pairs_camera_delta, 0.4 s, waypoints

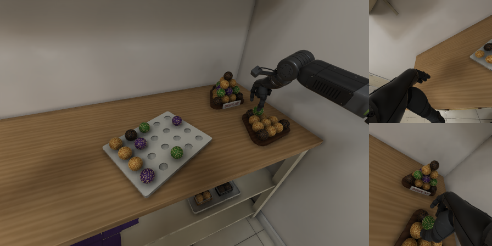R 300 -84 661, -3 77 64, -4 -64 77, 40, tips 15 9 125, 14 84 125, 7 44 72, -10 40 62, -22 39 56. L -346 92 200, -3 77 63, 68 48 -55, 96, tips 15 12 123, 21 -106 124, 4 -106 125, -13 -107 122, -28 -104 102. Base. Head -15 33. Camera 451, 3 -77 -63

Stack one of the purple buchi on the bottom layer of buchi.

R: position x=-165 y=+14 z=-12 rotation rx=+0.4 ry=-12.8 rz=-10.4 grip=+1 thumb thumb_x=+0 thumb_y=+0 thumb_z=+0 index index_x=+0 index_y=+0 index_z=+0 middle middle_x=+0 middle_y=+0 middle_z=+2 ring ring_x=+0 ring_y=+0 ring_z=+3 little little_x=+0 little_y=+0 little_z=+3 | L: position x=-1 y=+0 z=+0 rotation rx=+0.0 ry=+0.0 rz=+0.0 | base forward=+0 left=+0 turn_left=+0.0 | head pan=-0.1 tilt=+0.0
